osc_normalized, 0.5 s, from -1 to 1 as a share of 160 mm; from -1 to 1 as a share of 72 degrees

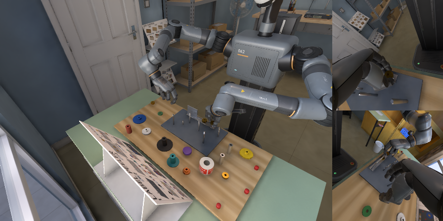R 527 -246 134, 0 0 -100, -15 99 0, 45, tips 17 16 124, 26 78 125, 6 78 124, -13 41 66. L 450 -2 58, 1 -2 -100, 67 74 0, 18, tips 17 -29 123, 25 -64 124, 6 -63 125, -14 -43 56. Base. Camera 1032 288 662, -52 -57 -64, -70 71 -6

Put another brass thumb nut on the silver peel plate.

[0.000, 0.000, 0.000, 0.000, 0.000, 0.000, 0.05, 0.000, 0.000, 0.000, 0.000, 0.000, 0.000, 0.000, 0.000, 0.000, 0.000, 0.000, 0.000, -0.001, 0.004, -0.066, 0.000, 0.000, 0.000, 0.93, 0.000, 0.000, 0.000, 0.000, 0.000, 0.000, 0.000, 0.000, 0.000, 0.000, 0.000, 0.000, 0.000, 0.000, 0.000]
